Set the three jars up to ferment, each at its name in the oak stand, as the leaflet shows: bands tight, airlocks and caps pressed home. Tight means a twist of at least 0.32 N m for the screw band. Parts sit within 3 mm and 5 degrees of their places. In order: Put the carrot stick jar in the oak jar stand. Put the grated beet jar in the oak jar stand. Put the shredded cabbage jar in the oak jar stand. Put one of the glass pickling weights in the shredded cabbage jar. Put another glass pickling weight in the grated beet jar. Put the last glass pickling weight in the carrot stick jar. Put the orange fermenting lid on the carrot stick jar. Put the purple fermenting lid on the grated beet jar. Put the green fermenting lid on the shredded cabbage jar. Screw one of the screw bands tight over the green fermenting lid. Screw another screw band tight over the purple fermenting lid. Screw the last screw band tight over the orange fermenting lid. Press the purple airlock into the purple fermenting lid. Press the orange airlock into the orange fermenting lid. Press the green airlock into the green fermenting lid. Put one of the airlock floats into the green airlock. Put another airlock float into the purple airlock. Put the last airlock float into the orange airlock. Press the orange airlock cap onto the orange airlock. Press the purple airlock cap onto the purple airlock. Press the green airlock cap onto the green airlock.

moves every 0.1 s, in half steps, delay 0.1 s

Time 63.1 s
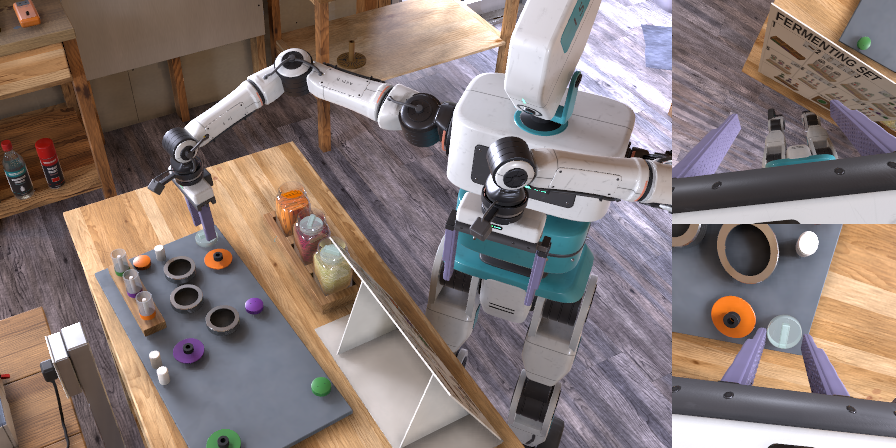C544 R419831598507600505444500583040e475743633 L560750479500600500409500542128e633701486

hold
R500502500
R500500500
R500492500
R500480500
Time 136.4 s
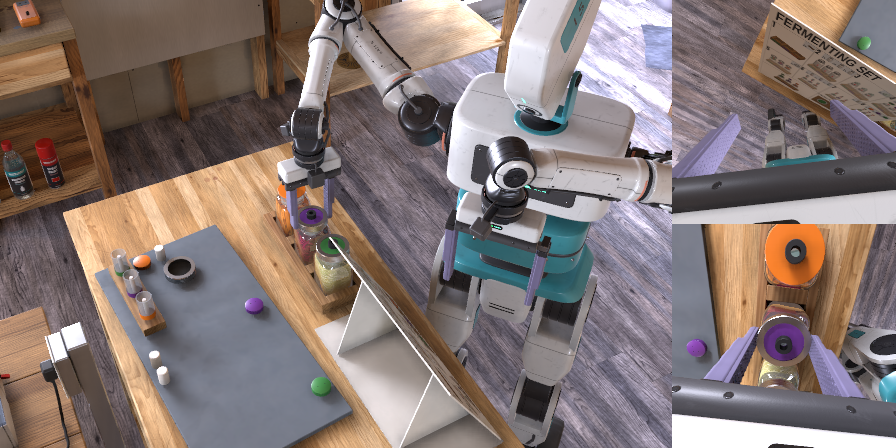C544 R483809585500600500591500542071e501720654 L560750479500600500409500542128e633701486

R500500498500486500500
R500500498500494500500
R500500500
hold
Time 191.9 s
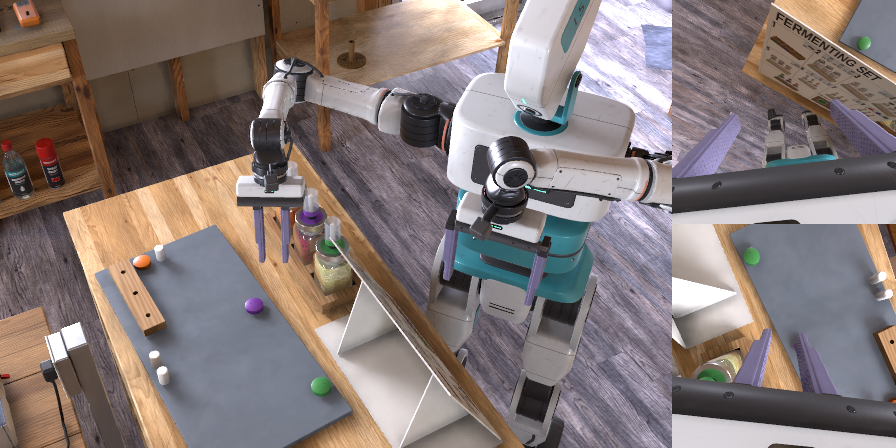C544 R463794536499595470400501508036e473747631 L560750479500600500409500542128e633701486

R415548441502532502500
R417548441500532502500
R417548441500532502500
R415546441502532502500
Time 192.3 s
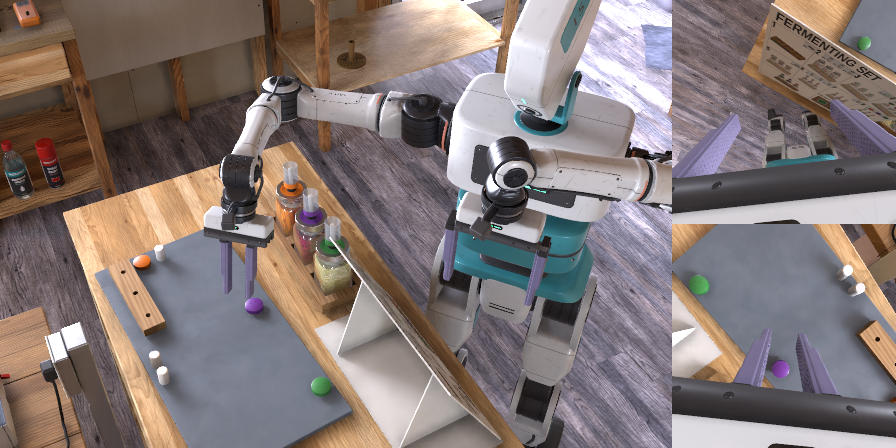C544 R445804523492596472405501532036e468748616 L560750479500600500409500542128e633701486

R415548441502532502500e487508419
R417548441502532502500
R415544441500532502500
R419546445500532502500
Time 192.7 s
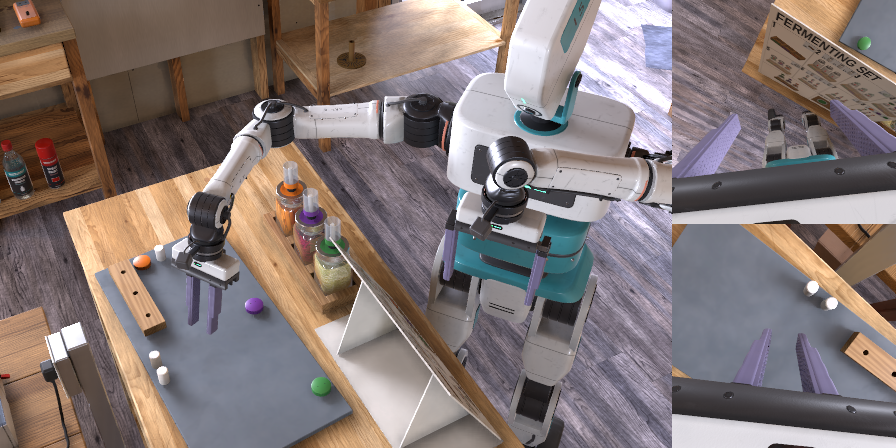C544 R427815510487596477415501553036e465751597 L560750479500600500409500542128e633701486

R423544449502530502500
R431538454502526502500
R444528461500520504500
R460520472500516504500
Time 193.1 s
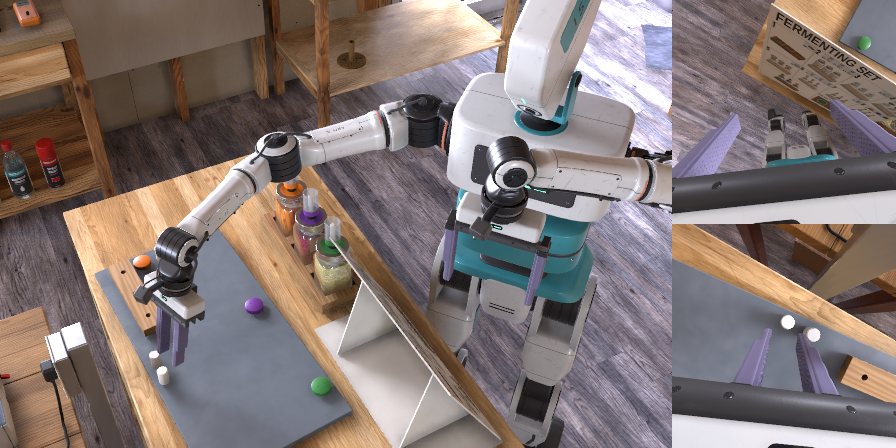C544 R411824499483597482429501570036e468755574 L560750479500600500409500542128e633701486

R479510487
R490502495
hold
hold
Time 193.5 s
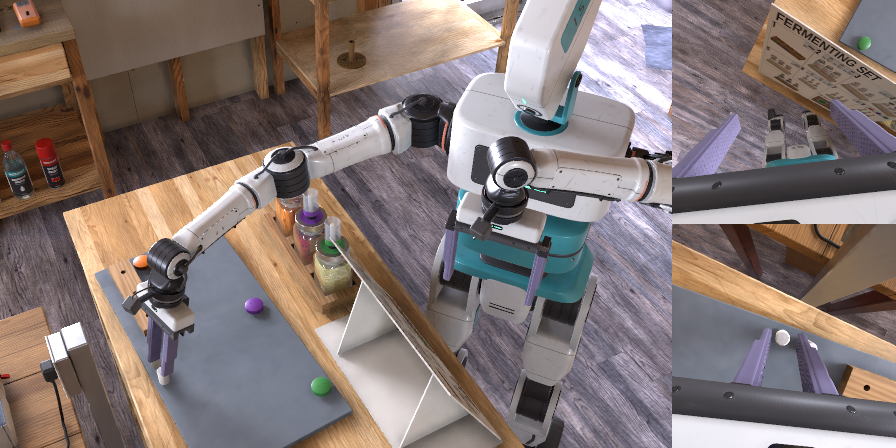C544 R408826497481597483432500574036e472756562 L560750479500600500409500542128e633701486

R500506498500500500495
R502512498
R502518498
R500520500
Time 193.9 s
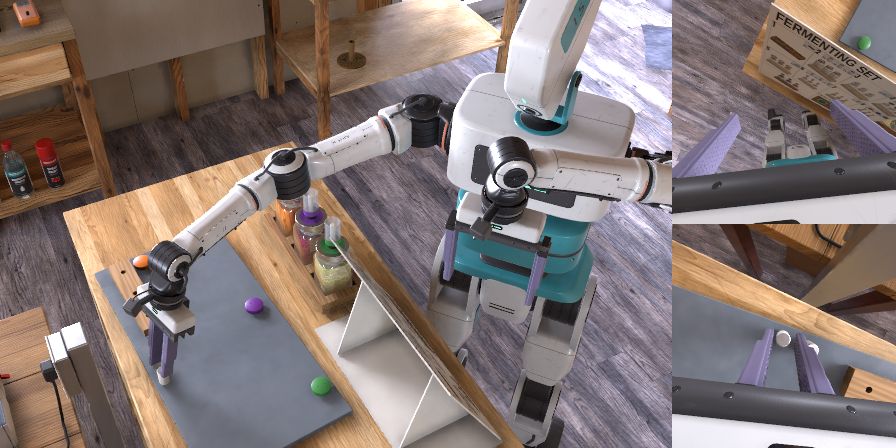C544 R408827496481597483432500574031e472756562 L560750479500600500409500542128e633701486

R500514500
hold
hold
R500500500500500500469
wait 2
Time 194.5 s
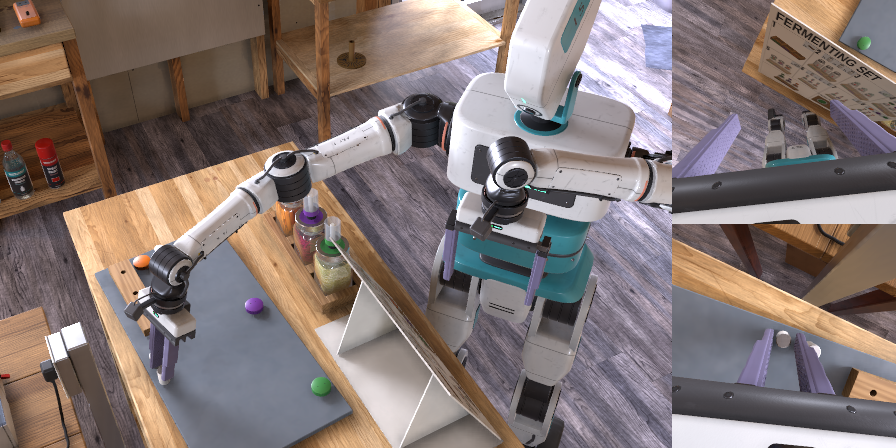C544 R408830496481597483432500574031e473757562 L560750479500600500409500542128e633701486

hold
hold
hold
R500498500
R500490500
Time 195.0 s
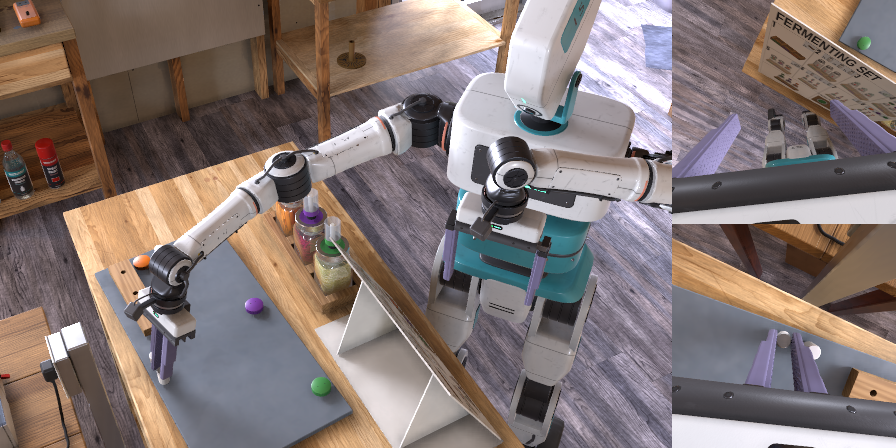C544 R408830496481597483432500574020e473757562 L560750479500600500409500542128e633701486

R500480500
R500476500
R500476500
R500486500
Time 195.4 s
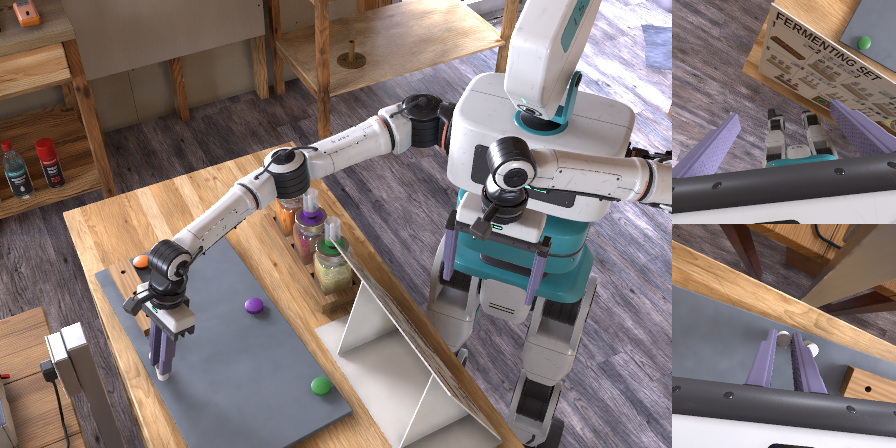C544 R408826496481597482432500574020e472756562 L560750479500600500409500542128e633701486

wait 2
R500500500
hold
R508494506500496500500
R521486515500488500500
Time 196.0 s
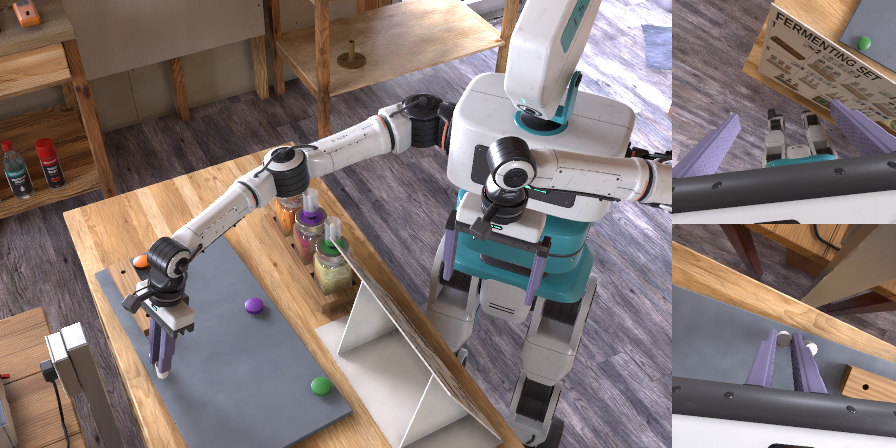C544 R408824496481597483432500573020e472755563 L560750479500600500409500542128e633701486

R538476528500480500500
R556466541500472500500
R567460550500464498500
R573456552500462496500
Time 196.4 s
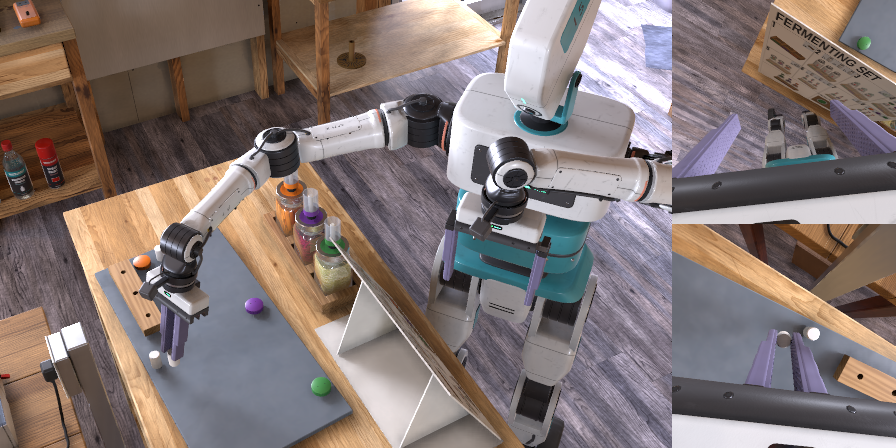C544 R416819502482596480422499563020e466753580 L560750479500600500409500542128e633701486

R573456552500462496500
R573456550500462498500
R573456552500462498500
R573456552502462496500
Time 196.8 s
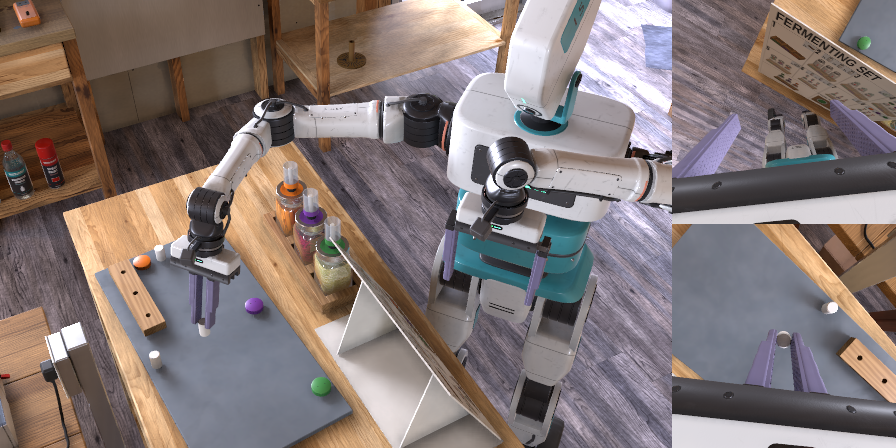C544 R431810513489596476408499539020e465750600 L560750479500600500409500542128e633701486

R573454552502462496500
R573454550500462498500
R571456552500462498500
R573456552502462498500
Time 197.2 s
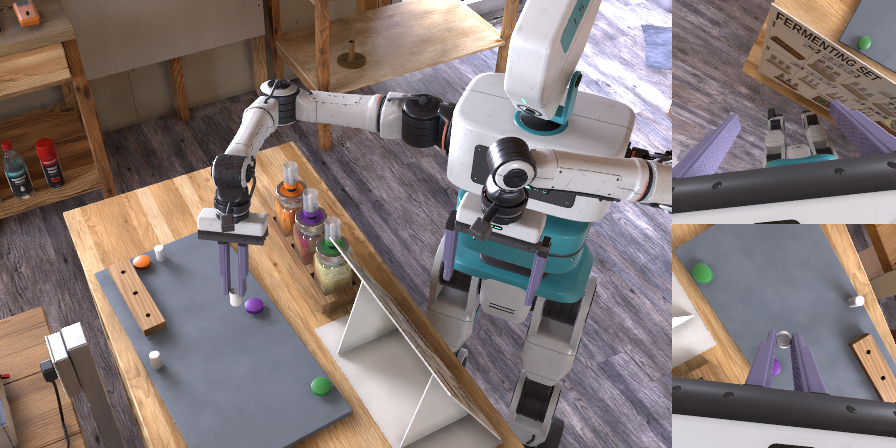C544 R447800525496596474401499512020e467748615 L560750479500600500409500542128e633701486

R573456552502460498500
R571454552500460498500
R573454554500462498500
R573454554502462498500
